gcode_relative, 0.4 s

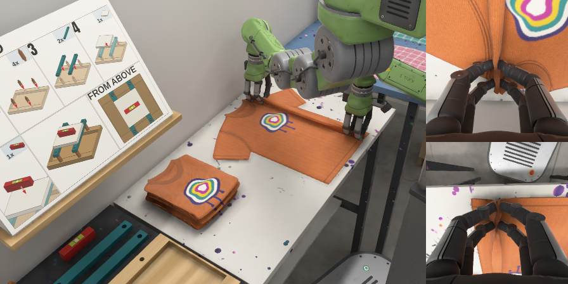R 269 -120 824, 0 0 -100, -27 96 0, 1, tips 18 -7 146, 18 11 146, -18 7 147, -18 -11 146. L 617 -25 826, 0 0 -100, -26 97 0, 0, tips 18 6 148, 18 -10 148, -18 -8 148, -18 9 147. Base. Camera -402 846 1735, 65 -42 -63, -60 -80 -8

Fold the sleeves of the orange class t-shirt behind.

T1 G91 G1 X-4.2 Y13.2 Z19.7 A1.0 B0.5 C0.0 S0.0
T2 G91 G1 X-3.6 Y14.7 Z18.9 A0.9 B0.1 C0.0 S0.0
